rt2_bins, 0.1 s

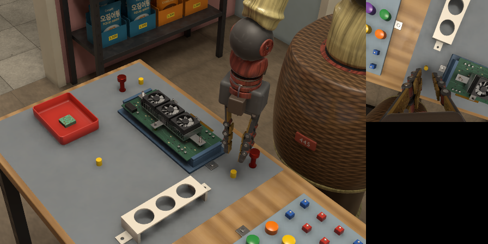R 419 -50 87, 0 -1 -100, 30 -95 1, 26. Camera 1139 458 885, -56 -52 -64, -70 71 3

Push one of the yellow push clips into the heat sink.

0 128 128 119 128 128 128 204
